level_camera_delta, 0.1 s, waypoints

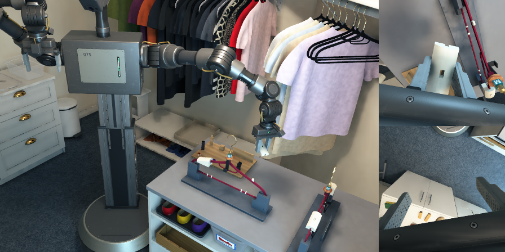R -568 501 1271, 0 100 0, 100 0 4, 110. L 369 836 1246, -2 100 1, -95 -2 -31, 35. Base. Camera 1111, 2 51 86, 100 -4 0

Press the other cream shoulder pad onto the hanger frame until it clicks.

R500500500 L450530450499449498466 B500500500
